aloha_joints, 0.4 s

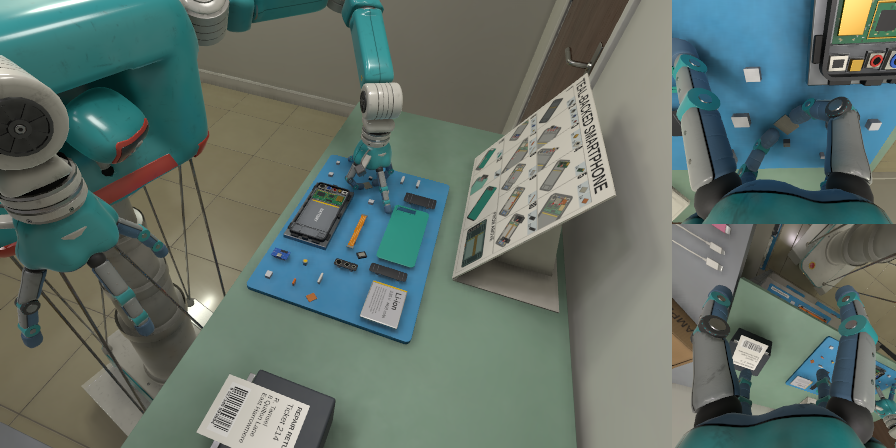R joints 88 54 -62 121 103 -97 -3, 356 -150 223, 0 0 -100, 0 100 0, 126, tips 0 -73 123, 72 0 123, 0 72 123, -72 0 123. L joints 60 87 -84 116 -97 61 -78, 362 418 9, 0 0 -100, -51 -86 0, 21, tips 0 17 111, 95 0 110, 0 -17 111, -97 0 108. Torso joints 466. Camera 692 -221 592, -38 60 -70, 81 59 6
[1.046, 1.526, -1.465, 2.022, -1.694, 1.072, -1.355, 0.16, 0.000, 0.017, 0.111, 0.095, 0.000, 0.110, 0.000, -0.017, 0.111, -0.097, 0.000, 0.108, 1.528, 0.935, -1.078, 2.113, 1.794, -1.686, -0.050, 1.00, 0.000, -0.073, 0.123, 0.072, 0.000, 0.123, 0.000, 0.072, 0.123, -0.072, 0.000, 0.123, 0.466]

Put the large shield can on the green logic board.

[1.045, 1.524, -1.465, 2.021, -1.696, 1.071, -1.354, 0.11, 0.000, 0.015, 0.110, 0.093, 0.000, 0.112, 0.000, -0.013, 0.109, -0.092, 0.000, 0.112, 1.528, 0.935, -1.078, 2.112, 1.793, -1.686, -0.051, 1.00, 0.000, -0.073, 0.123, 0.072, 0.000, 0.123, 0.000, 0.072, 0.123, -0.072, 0.000, 0.123, 0.466]
